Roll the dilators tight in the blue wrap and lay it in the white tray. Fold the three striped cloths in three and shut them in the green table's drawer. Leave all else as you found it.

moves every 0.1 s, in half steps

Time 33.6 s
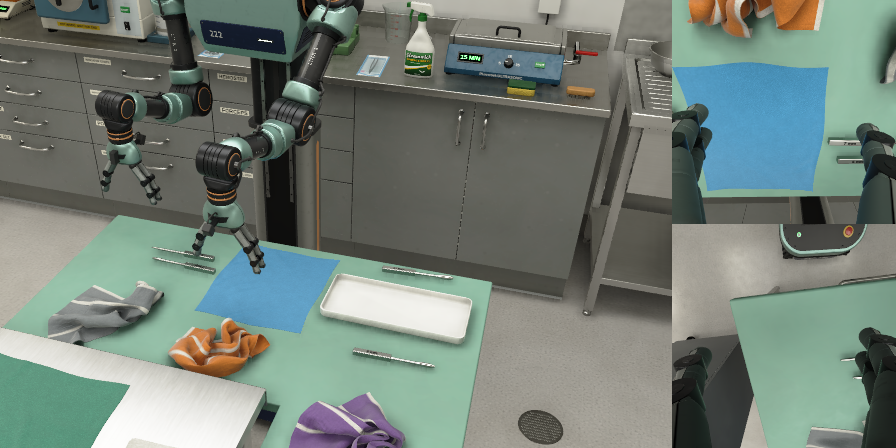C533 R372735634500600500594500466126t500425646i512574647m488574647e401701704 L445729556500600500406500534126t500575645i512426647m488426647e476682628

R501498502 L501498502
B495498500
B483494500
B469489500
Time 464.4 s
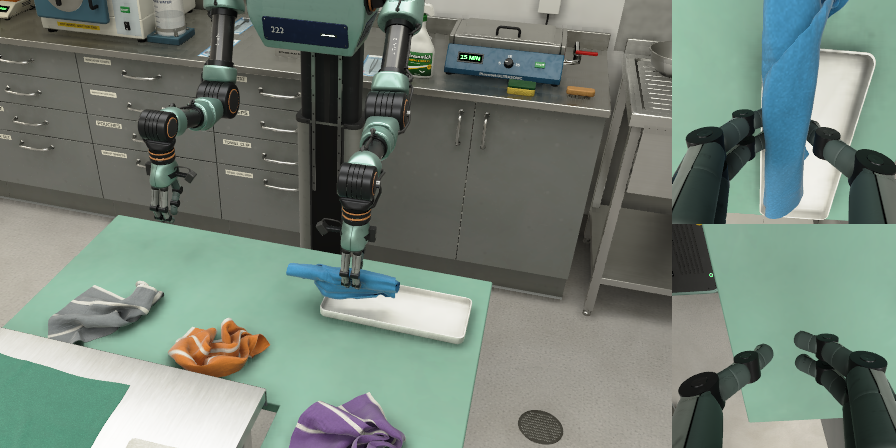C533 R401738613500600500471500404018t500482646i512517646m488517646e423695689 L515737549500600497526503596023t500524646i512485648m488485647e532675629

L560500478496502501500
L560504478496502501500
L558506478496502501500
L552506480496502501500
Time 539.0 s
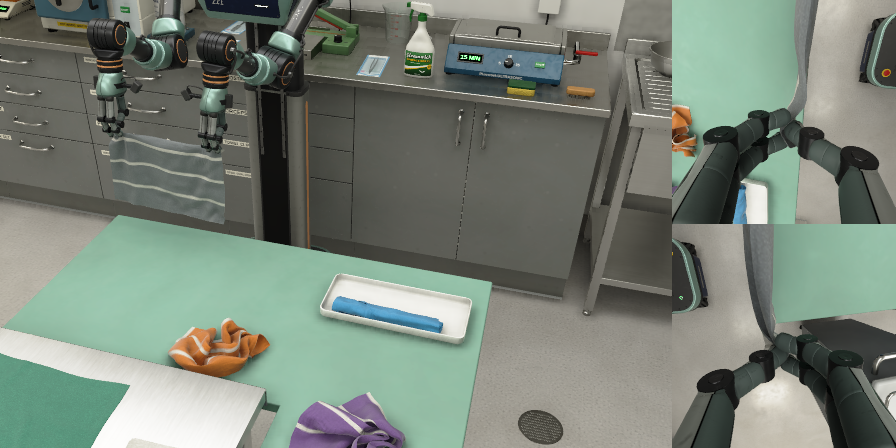C533 R365698645498598482471482406000t500494645i512501645m488503647e383676725 L429698625491598485530517594000t500509644i512498645m488498644e460676700

hold
hold
R501500502 L499500503
R497508497498500501500 L497508497498500501500
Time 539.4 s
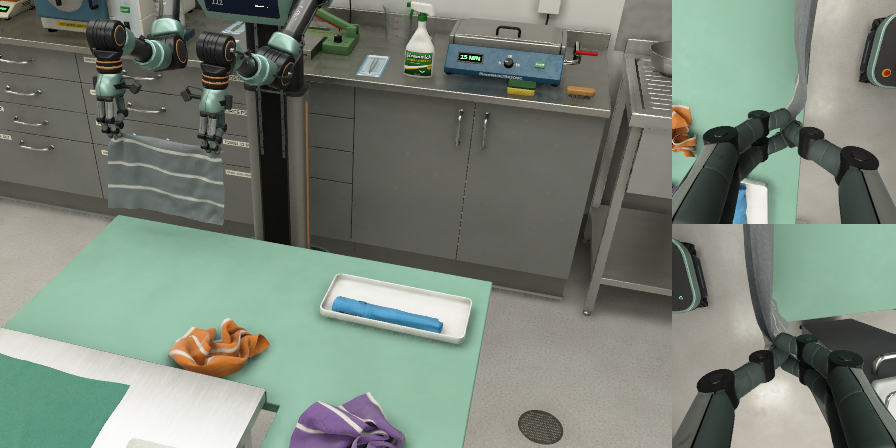C533 R365698645498598482471482406000t500494645i512501645m488503647e383676725 L429698625491598485530517594000t500509644i512498645m488498644e460676700

R490518489496500501500 L492518488496500501500
R488528483496500501500 L487526481496500501500
R486536478496500501500 L485534476494500502500
R484540474494500502500 L486540471492500503500
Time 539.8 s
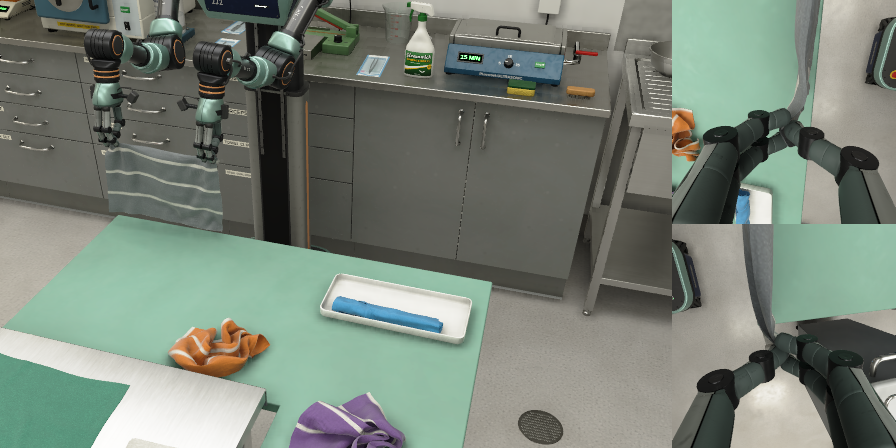C533 R363704641497598480471480407000t500494645i512501645m488503647e381676725 L426704620490598482529520593000t500509644i512498645m488498644e460676700

R486544473491500503500 L486544471492502503500
R489544474490500501500 L488544472490502501500
R491544474490500501500 L491544474489500504500
R491544474489500504500 L491544476489500504500
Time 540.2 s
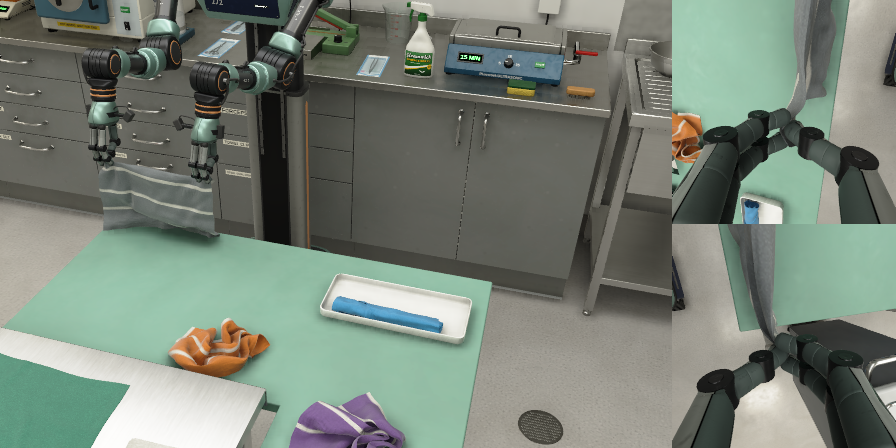C533 R360714634496596474471474408000t500494645i512501645m488503647e379677725 L423714614489596476530526592000t500509644i512498645m488498644e461676699

R492542477491500503500 L492540477491500503500
R494534483492500503500 L495534480492500503500
R498522488494500502500 L498524488494500502500
R500514494496500501500 L500514494496500501500
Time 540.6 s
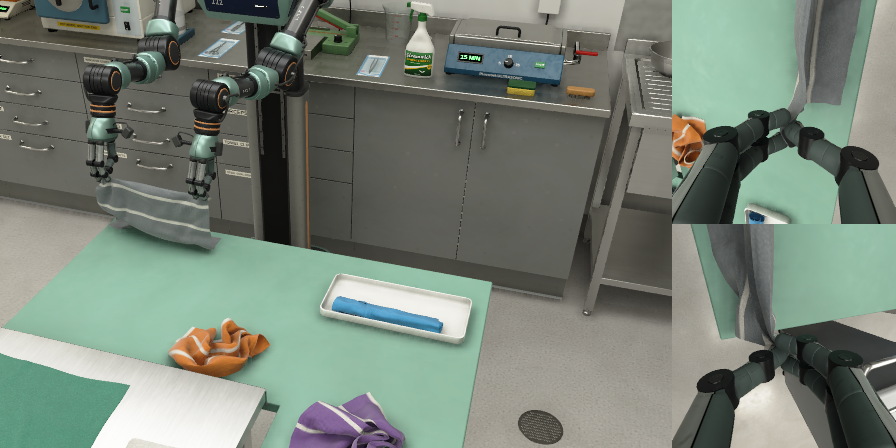C533 R358722629494595469471469409000t500494645i512500645m488503647e378677726 L422722609487595471529531590000t500509644i512498645m488498644e462676699

hold
R501498502498500501500 L501498502498500501500
hold
hold
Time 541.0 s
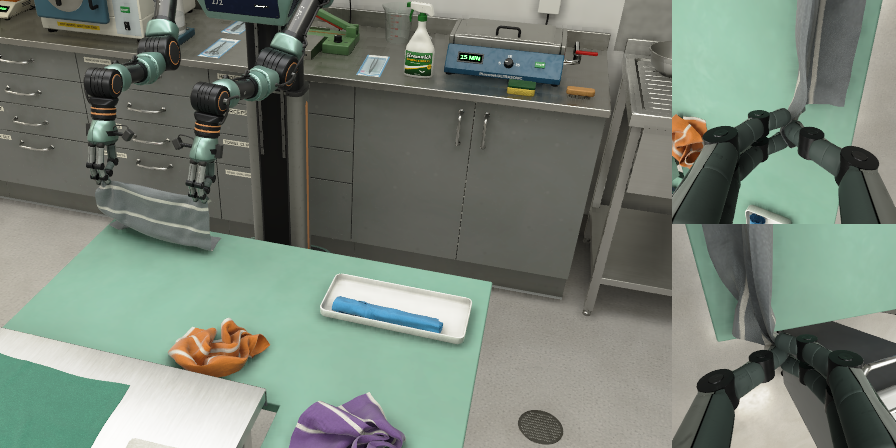C533 R358723629493595468471467410000t500494645i512500645m488503647e378677726 L422723609487594470529533590000t500509644i512498645m488498644e462677699

B501500500
B508500500
B521500500
B534501500
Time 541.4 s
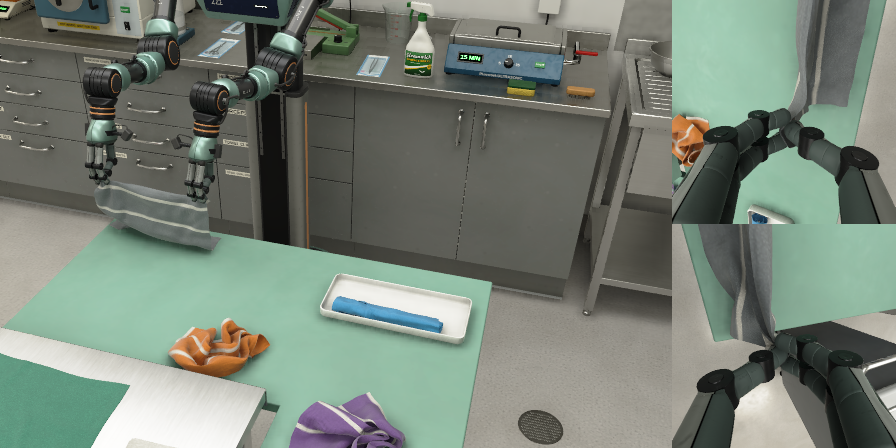C533 R358722627493594467472467410000t500494645i512500645m488503647e377677722 L421722606486594469529533590000t500509644i512498645m488498644e461676695

B544501499
B548501499
B546501500
B539501500
